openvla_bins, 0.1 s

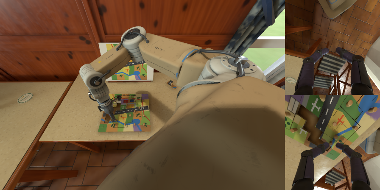R -186 130 590, -1 65 76, 59 62 -52, 17, tips 0 -17 146, 0 17 147. L -438 444 244, 0 61 79, 37 73 -57, 18, tips 0 17 146, 0 -17 146. Base. Head -51 52. Camera 615, 0 -62 -79

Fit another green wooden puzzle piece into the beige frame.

147 120 132 127 123 123 36 128 128 128 128 128 128 128 128 128 128 128 128 36 128 128 128 128 128 128 128 128 128 128 128
